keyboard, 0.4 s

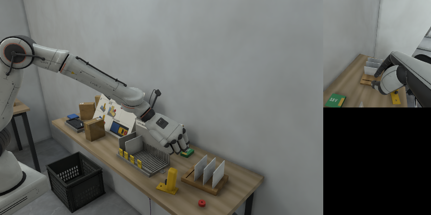R 70 504 867, 34 89 31, 69 -1 -72, 3, tips 22 48 176, 22 84 179, 9 62 106, -14 57 94, -30 56 84. Base. Camera 643, -1 35 94, 100 3 0

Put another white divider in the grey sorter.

> d62 f13 s31 q2
